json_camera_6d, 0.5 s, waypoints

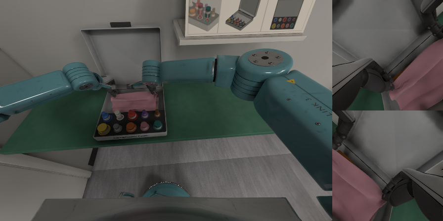R -72 -100 582, -1 55 83, -9 -83 55, 0, tips 14 41 123, 19 53 125, 4 52 124. L -266 -87 570, -1 55 84, 9 83 -55, 0, tips 14 -39 126, 21 -52 126, 4 -50 125. Base. Camera 489, 0 -59 -81
{"right": {"position": [-0.072, -0.100, 0.582], "rotation": [-0.996, 0.067, -0.056, -0.087, -0.831, 0.549], "gripper": 0.000, "thumb": [0.014, 0.041, 0.123], "index": [0.019, 0.053, 0.125], "middle": [0.004, 0.052, 0.124]}, "left": {"position": [-0.266, -0.087, 0.570], "rotation": [0.996, -0.071, 0.056, 0.091, 0.833, -0.545], "gripper": 0.000, "thumb": [0.014, -0.039, 0.126], "index": [0.021, -0.052, 0.126], "middle": [0.004, -0.050, 0.125]}, "base": [0.000, 0.000, 0.000]}

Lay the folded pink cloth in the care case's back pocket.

{"right": {"position": [-0.072, -0.100, 0.585], "rotation": [-0.996, 0.065, -0.057, -0.085, -0.833, 0.547], "gripper": 0.000, "thumb": [0.017, 0.058, 0.116], "index": [0.019, 0.040, 0.119], "middle": [0.005, 0.048, 0.122]}, "left": {"position": [-0.266, -0.089, 0.574], "rotation": [0.996, -0.072, 0.057, 0.091, 0.834, -0.544], "gripper": 0.000, "thumb": [0.018, -0.065, 0.115], "index": [0.019, -0.034, 0.118], "middle": [0.005, -0.042, 0.121]}, "base": [0.000, 0.000, 0.000]}
